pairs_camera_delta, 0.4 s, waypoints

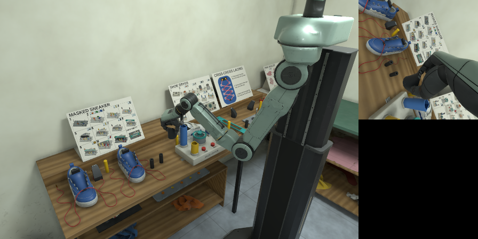R -44 59 1369, 12 68 72, -93 -18 33, 21, tips 19 27 149, 20 82 150, 8 53 76, -13 51 67. Base. Camera 952, -1 -88 -47

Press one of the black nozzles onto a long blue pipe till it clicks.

position x=+34 y=-68 z=+38 rotation rx=-0.1 ry=+15.9 rz=+7.4 grip=-15 thumb thumb_x=+4 thumb_y=+38 thumb_z=-13 index index_x=+6 index_y=-37 index_z=-14 middle middle_x=+0 middle_y=+0 middle_z=+0 ring ring_x=+0 ring_y=+0 ring_z=+0 | base forward=+0 left=+0 turn_left=+0.0
